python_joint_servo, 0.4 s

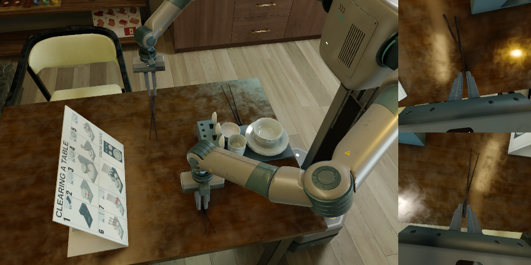R joints 87 34 -119 64 -72 57 -59, 730 -317 82, 2 11 -99, 99 -11 1, 14. L joints 75 34 -98 83 75 -76 -42, 657 245 58, 1 9 -100, -100 9 0, 12. Torso joints 797. Base. Camera 809 712 1039, -18 -61 -77, -97 26 2
right.servo_j([1.518, 0.600, -2.069, 1.125, -1.265, 1.001, -1.026])
right.gripper.move(0.014)
left.servo_j([1.301, 0.597, -1.713, 1.457, 1.308, -1.320, -0.739])
left.gripper.move(0.012)
torso.move(0.797)
base.move(0.000, 0.000, 0.000)

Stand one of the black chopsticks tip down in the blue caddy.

right.servo_j([1.468, 0.565, -2.061, 1.030, -1.262, 1.011, -1.111])
